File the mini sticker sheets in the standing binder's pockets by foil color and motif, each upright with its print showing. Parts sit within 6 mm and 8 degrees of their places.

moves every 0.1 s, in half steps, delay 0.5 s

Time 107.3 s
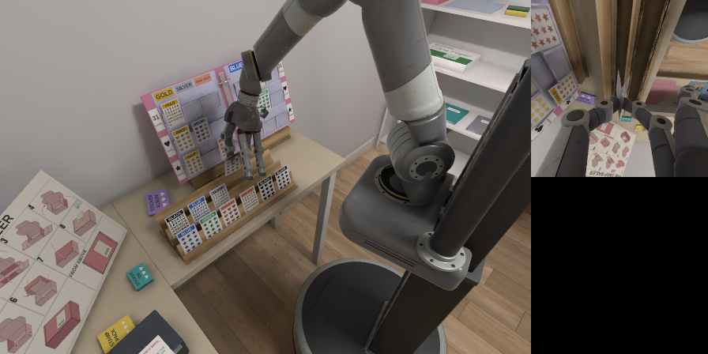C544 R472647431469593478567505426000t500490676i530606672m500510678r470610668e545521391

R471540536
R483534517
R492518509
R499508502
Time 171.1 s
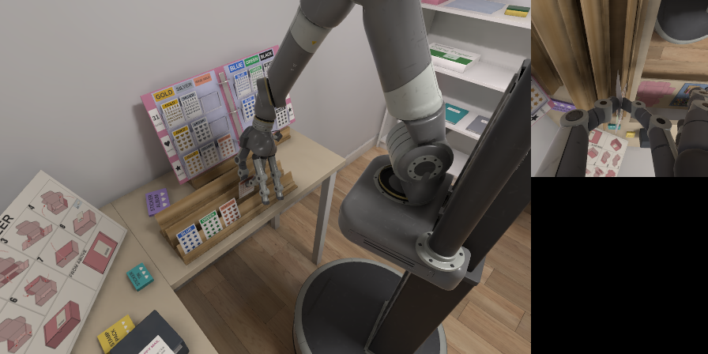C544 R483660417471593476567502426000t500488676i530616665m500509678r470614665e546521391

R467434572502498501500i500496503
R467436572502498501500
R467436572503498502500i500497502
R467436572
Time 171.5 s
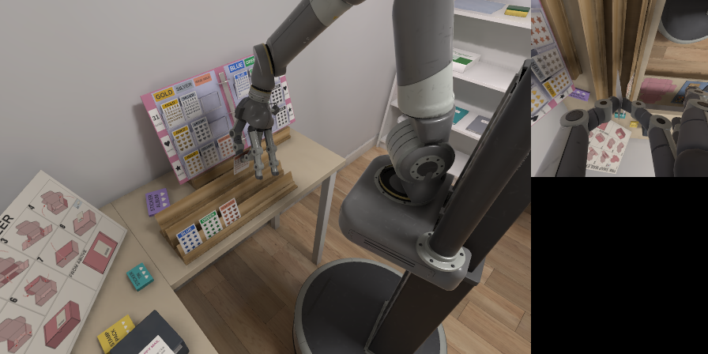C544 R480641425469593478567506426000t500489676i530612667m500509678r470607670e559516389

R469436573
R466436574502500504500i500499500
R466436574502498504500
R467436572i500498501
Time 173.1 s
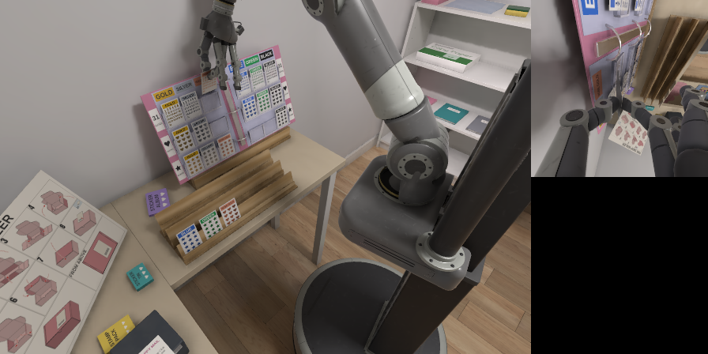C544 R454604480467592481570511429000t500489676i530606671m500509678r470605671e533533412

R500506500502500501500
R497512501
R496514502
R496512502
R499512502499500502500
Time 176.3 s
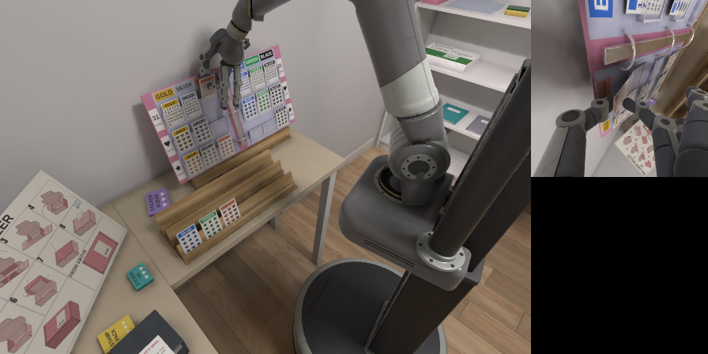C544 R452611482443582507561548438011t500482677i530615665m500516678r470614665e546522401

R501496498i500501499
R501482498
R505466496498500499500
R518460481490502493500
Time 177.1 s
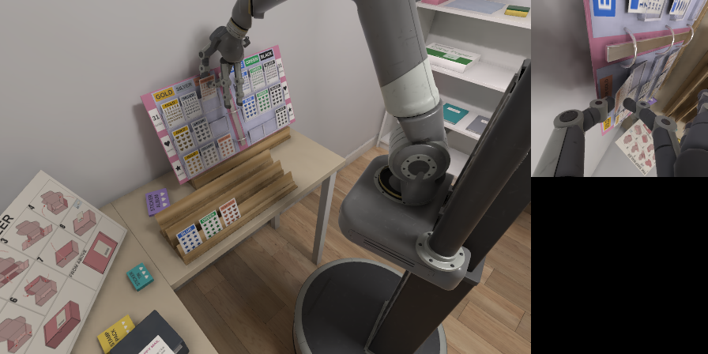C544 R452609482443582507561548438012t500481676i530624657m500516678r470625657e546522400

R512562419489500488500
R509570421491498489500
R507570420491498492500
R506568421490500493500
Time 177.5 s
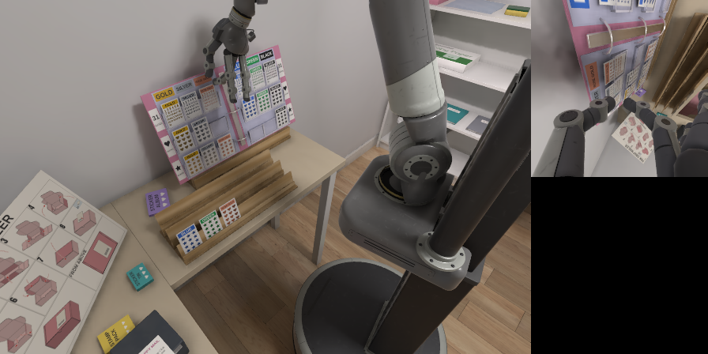C544 R459604471450587498563535431012t500481676i530625657m500516678r470625657e551519397

R507568422491500492500
R507570422491500492500
R507568422491500492500
R509568424491500492500
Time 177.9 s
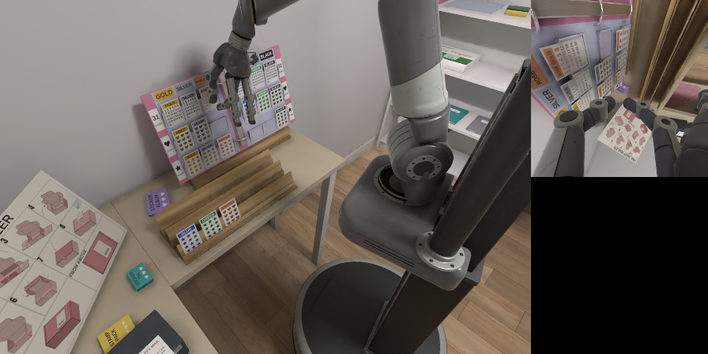C544 R462618453458590491565524428012t500481676i530625657m500516678r470625657e554518393

R509568421491498492500
R507568422491500492500
R506568424491500492500
R507574430492500494500
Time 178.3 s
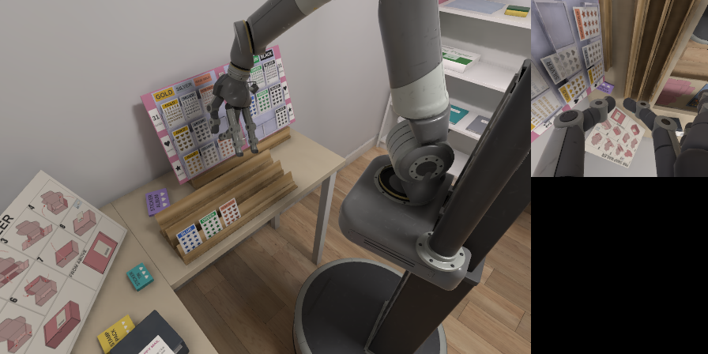C544 R463633435462592485566515427012t500481676i530625657m500516678r470625657e553518390

R507576437493500495500
R505570457495500497500
R502558480497498498500
R502538494
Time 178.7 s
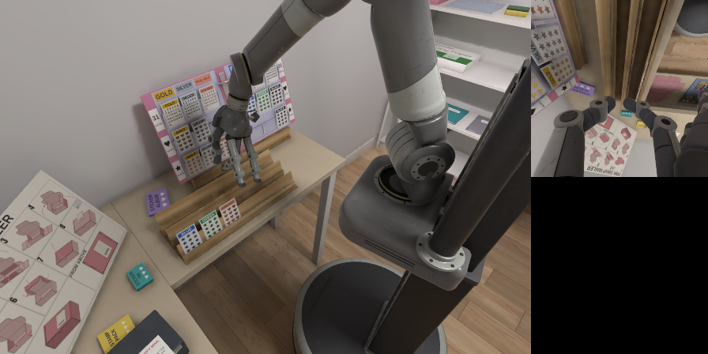C544 R465648418468593480567506426012t500481676i530625657m500516678r470625657e548520387

R500520500
hold
hold
hold
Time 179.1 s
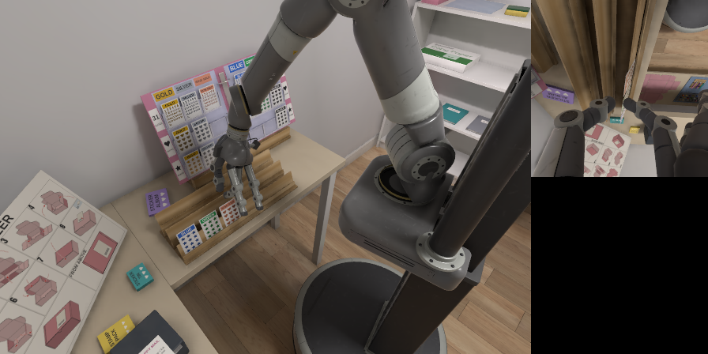C544 R466664406472593475567501426012t500481676i530625657m500516678r470625657e539524386

hold
R507516497500502500500
R513532492
R512538489
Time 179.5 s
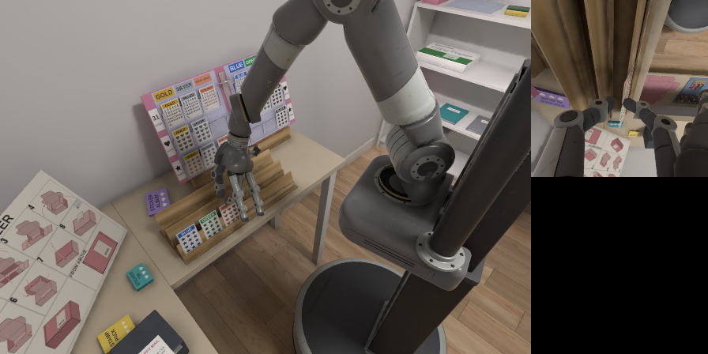C544 R466668406472593475567500426012t500481676i530625657m500516678r470625657e535526387

R510534490
R507522493
hold
hold
Rt500504500m500495500
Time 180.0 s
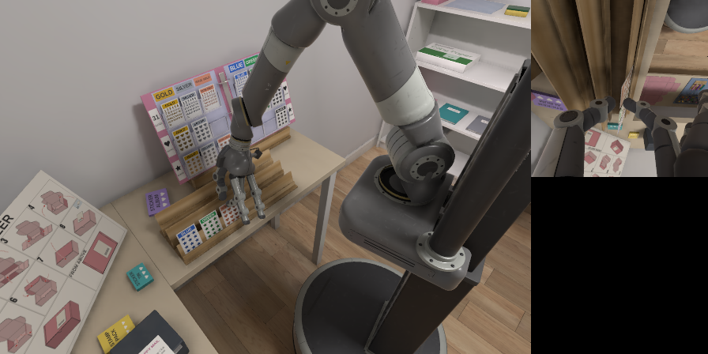C544 R467672405472593475567500426012t500481676i530625657m500516678r470625657e533527388

hold
Rt500504500m500495500
Rt500504500m500494500
Rt500504500m500494500
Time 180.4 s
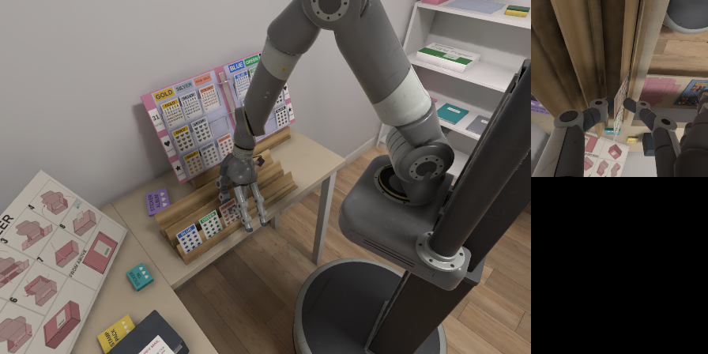C544 R469677404472593475567500426012t500481676i530625657m500516678r470625657e531529389

Rt500504500
Rt500501500m500497499
Rt500503498i500497503m500493496r500497503
R500498500i500494505r500493506
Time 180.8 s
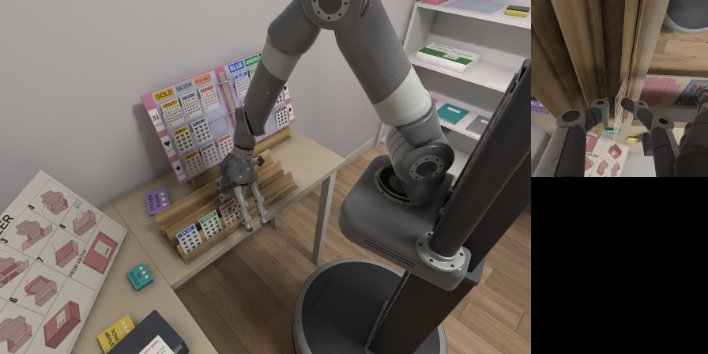C544 R469677404472593475567500426005t500484676i530625657m500512678r470625657e531529389

R499484502t500505498i500493506m500493497r500493506
R498468503i500492506r500493506
R498456503i500492506r500494505
R498448503i500492506
R499428502503500502500i500493505
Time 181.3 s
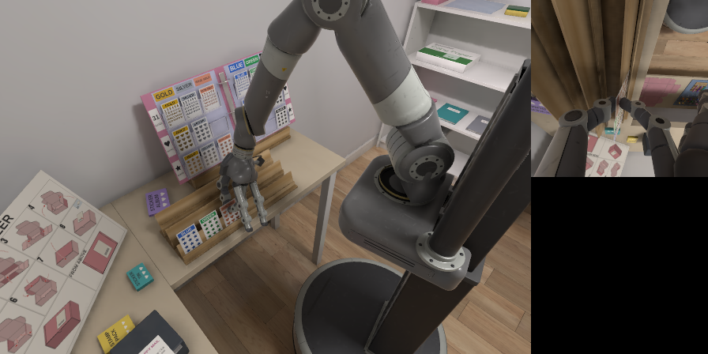C544 R469676404472593475567500426000t500486676i530624657m500508679r470625657e531529389

R500410507505500503500i500493505
R500406522505500503500
R496414544505500503500
R493430566
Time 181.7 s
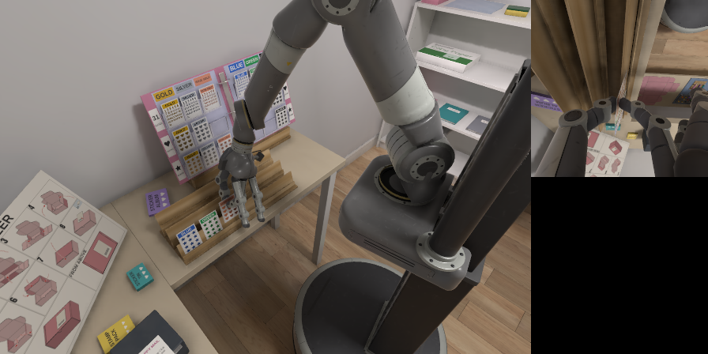C544 R468670404472593475567501426000t500487675i530615664m500508678r470617664e535526387

R491444584502498501500
R491454591502498501500
R491456594502498501500
R492456592503498502500
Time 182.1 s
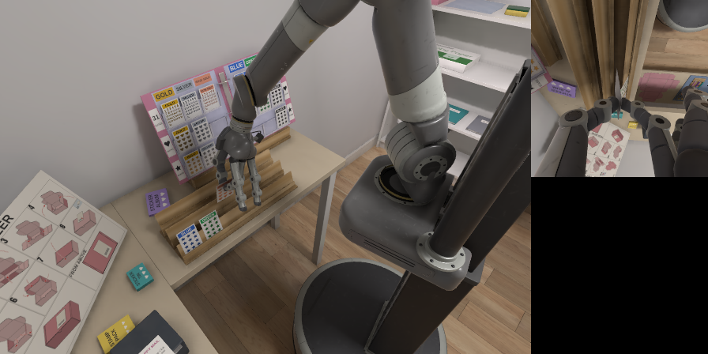C544 R468652406469593478567505426000t500488675i530607670m500508678r470614666e549519384

R492458592503498502500
R491456594
R491456594503498502500
R490456592
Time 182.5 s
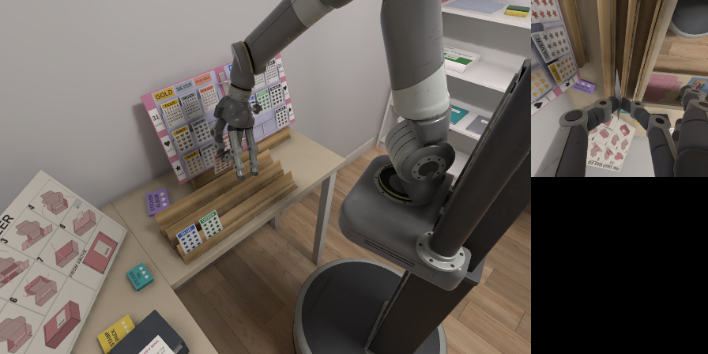C544 R467639423468593479567507426000t500488675i530606671m500508678r470614666e553518388

R491460591
R487474593503500502500
R483492588
R480518561501498503500
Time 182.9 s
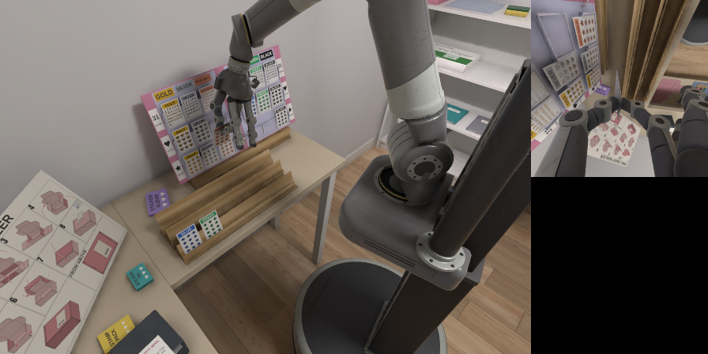C544 R465629444468593480568508427000t500488675i530606671m500508678r470614666e548520393

R479536537
R486530517
R494516508502502501500
hold
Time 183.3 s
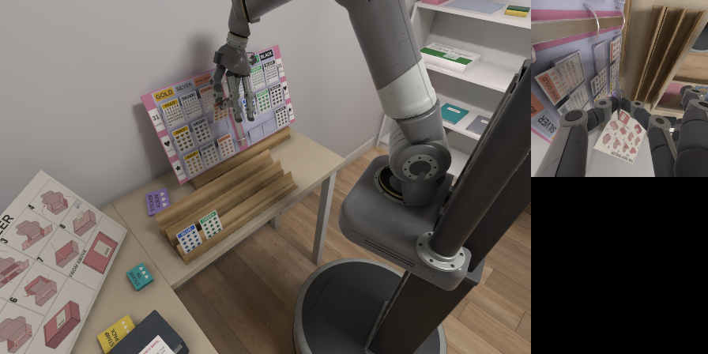C544 R463620465467593482569511428000t500488675i530606671m500508678r470614666e541525401

R500502500
hold
hold
R498506499498498499500
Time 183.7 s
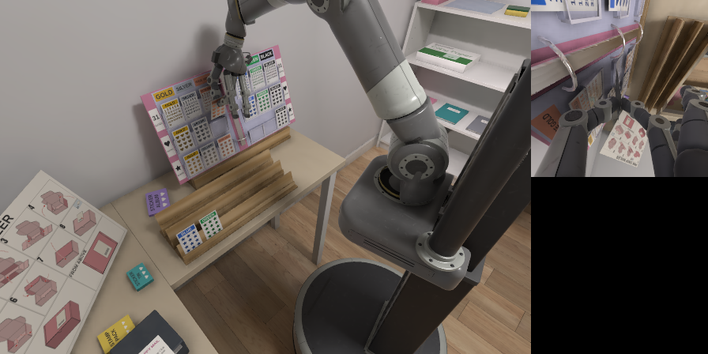C544 R459626475466592481570511429000t500488675i530606671m500507678r470614666e534531409

R497512501
R496514502498498499500
R498512503
R498512503
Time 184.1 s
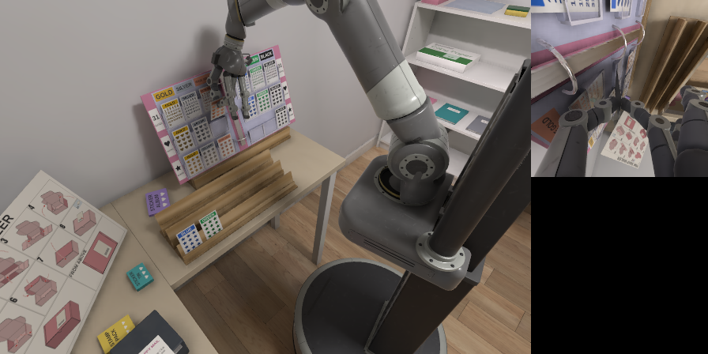C544 R459626475466592482569512429000t500488675i530606671m500508678r470614666e533531408

R498516503502500501500
R499518502509500508500
R501516498517500517500
R500510500522500520500
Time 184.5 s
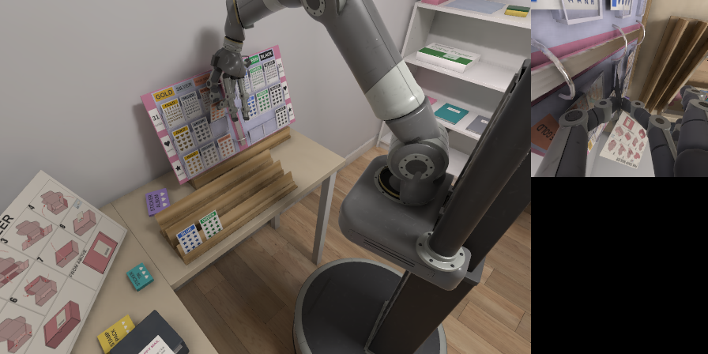C544 R459628475467592481570510430000t500488675i530606671m500508678r470614666e532533410

R498504503524500521500
R495504504522500520500
R497506505519500518500
R501504503512500511500
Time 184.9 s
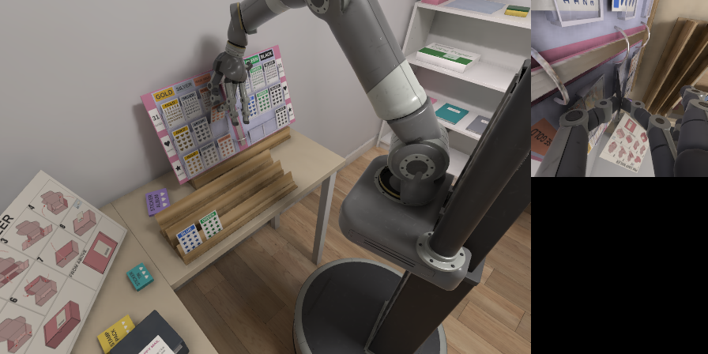C544 R459631475461591486569519430000t500488675i530606671m500508678r470614666e533531408

R501502503507502505500
R499502502503502502500
hold
hold
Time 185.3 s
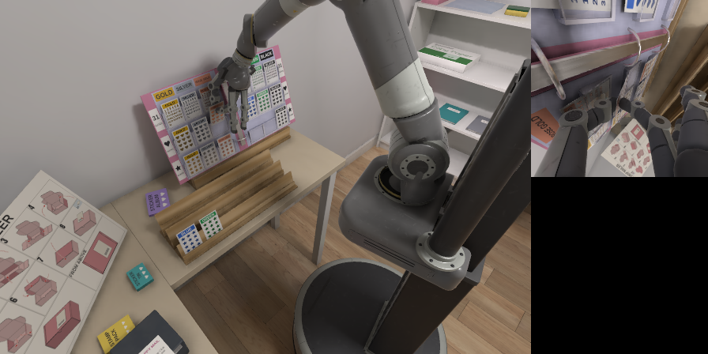C544 R457633476448585502565541436000t500487676i530606671m500508678r470614666e541525404

Rt500504498m500495498
R500498500t500501500m500498500
R501498498t500499500m500501500
Rt500498500m500502500
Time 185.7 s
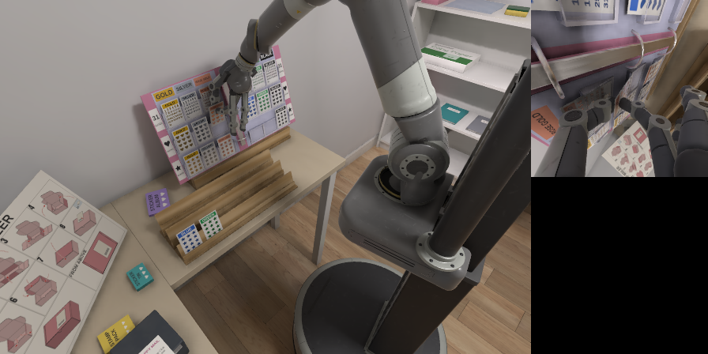C544 R457633477444583506563547437000t500486676i530606671m500508678r470614666e543524403

Rt500497500m500503500
Rt500496500m500504500
Rt500495500i500509494m500507500r500505496
Rt500498500i500514490m500505500r500507495
Ri500514490r500509492
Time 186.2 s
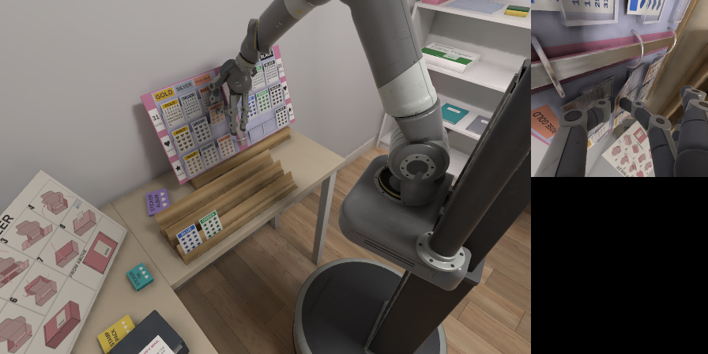C544 R458633476444583506563547437001t500485676i530606671m500509679r470614666e544524403

Ri500510492r500506495
Ri500506495r500506495
Ri500503497
R501500498i500504496
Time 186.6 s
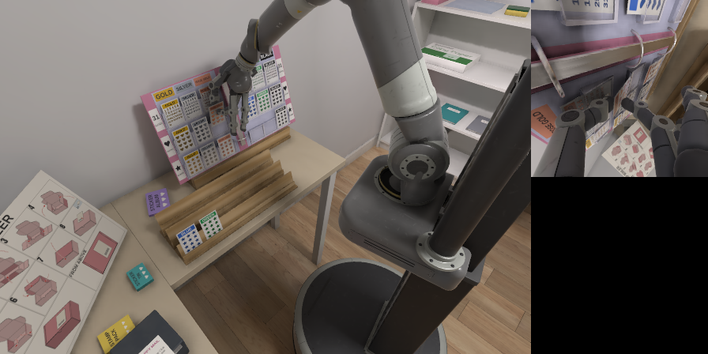C544 R458633476444583506563547437010t500481676i530610668m500515678r470615665e544524403

hold
R501496498i500505496
R501480498t500501499i500503497
R503464495498500499500i500504497
R521458476490502493500i500501499
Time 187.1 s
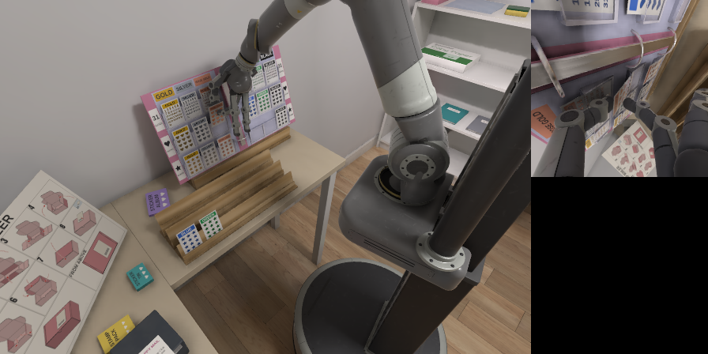C544 R458633476444583506563547437012t500481676i530621660m500516679r470624658e544524403

R537464453482504487500
R531486427480506486500
R515512408481504485500i500502498
R498534401486502485500
